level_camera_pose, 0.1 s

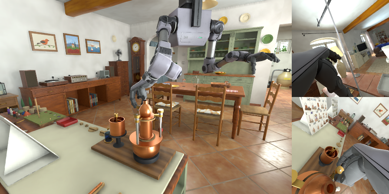R -38 205 643, -1 100 -1, -79 0 61, 22, tips 13 28 125, 22 64 126, 5 66 127, -11 40 59, -27 38 54. L 699 41 867, -9 70 -70, -31 65 69, 96, tips 15 12 123, 26 -105 124, 5 -106 125, -16 -106 122, -40 -102 103. Base. Camera 467, 0 25 97, 100 1 0
R491551411499600499421500561022t500500500i500500500m500500500r500500500l500500500 L675510467491570430469565569096t500500500i500500500m500500500r500500500l500500500 B500500500

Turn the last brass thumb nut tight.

R491552411500600499404501527023t499499500i500501500m500501500 L675510467491571430469565570096
